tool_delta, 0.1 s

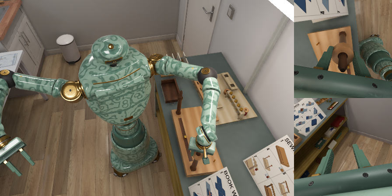R -531 781 268, 64 53 -56, -66 0 -75, 46. L 210 934 372, 0 100 -3, -96 0 27, 46. Base. Camera 1173, -3 79 62, 100 4 0

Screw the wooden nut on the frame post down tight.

R500500500 L500500502499502551490 B500500500
